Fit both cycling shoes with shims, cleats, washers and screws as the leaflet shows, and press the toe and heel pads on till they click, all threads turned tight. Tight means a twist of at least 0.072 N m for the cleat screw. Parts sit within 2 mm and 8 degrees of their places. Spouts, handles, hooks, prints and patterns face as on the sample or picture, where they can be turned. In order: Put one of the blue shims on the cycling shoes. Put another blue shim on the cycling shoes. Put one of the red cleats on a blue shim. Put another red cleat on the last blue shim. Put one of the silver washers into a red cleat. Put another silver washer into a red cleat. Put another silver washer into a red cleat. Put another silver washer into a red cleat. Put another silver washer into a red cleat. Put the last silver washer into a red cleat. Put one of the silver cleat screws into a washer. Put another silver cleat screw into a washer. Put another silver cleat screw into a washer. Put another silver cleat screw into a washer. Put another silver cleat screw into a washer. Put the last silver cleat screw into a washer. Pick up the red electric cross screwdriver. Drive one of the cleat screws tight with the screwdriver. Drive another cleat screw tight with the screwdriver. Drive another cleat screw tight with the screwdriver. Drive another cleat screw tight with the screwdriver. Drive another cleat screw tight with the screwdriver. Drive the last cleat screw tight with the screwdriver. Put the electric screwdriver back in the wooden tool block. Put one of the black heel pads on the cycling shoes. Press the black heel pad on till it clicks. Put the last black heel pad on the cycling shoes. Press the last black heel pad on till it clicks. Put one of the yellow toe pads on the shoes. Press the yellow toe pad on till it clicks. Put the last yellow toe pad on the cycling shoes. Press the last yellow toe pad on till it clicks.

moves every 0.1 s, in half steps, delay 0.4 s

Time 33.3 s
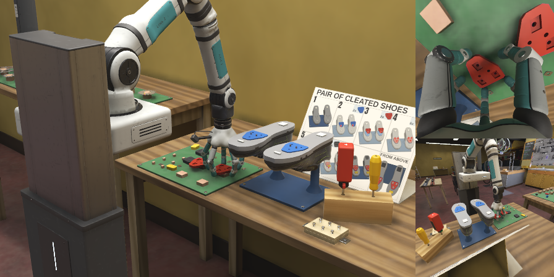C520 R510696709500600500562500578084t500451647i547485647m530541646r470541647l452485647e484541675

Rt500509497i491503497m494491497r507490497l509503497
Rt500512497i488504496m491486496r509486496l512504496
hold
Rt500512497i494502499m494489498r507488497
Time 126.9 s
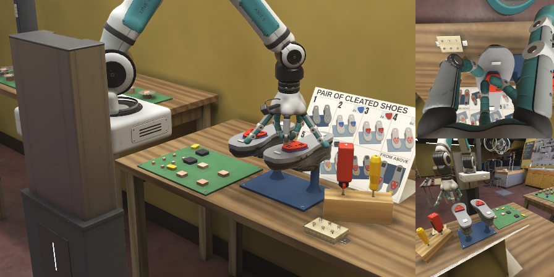C520 R558646631500600501517499598017t500483633i610465632m510514633r491513632l392465633e486512621

R565576452499506499500
R561586462499506499500
R555590467499504499500
R549594473499504499500
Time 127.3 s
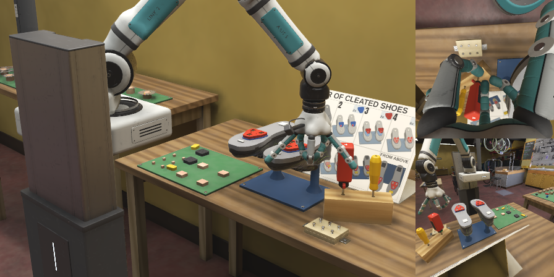C520 R572657615500600500521500598017t500483633i613464629m510514633r491513632l388464630e500522614

R538586479
R524570487501502499500
R511546494
R503524500
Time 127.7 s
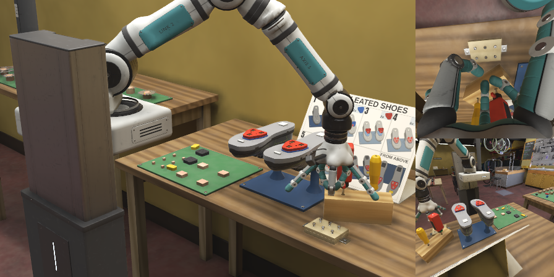C520 R585677608499600500524500597017t500483633i613464629m510514633r491513632l387464629e514541611

R499508501
hold
hold
hold
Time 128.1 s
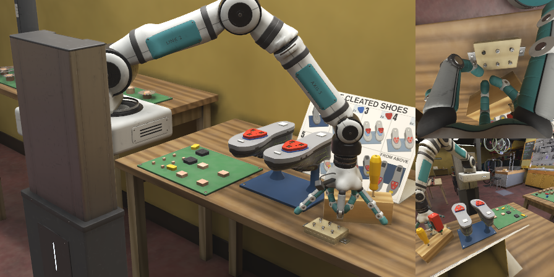C520 R588688606499600501525500597017t500483633i613464629m510514633r491513632l387464629e519550609

hold
hold
R496498501
hold
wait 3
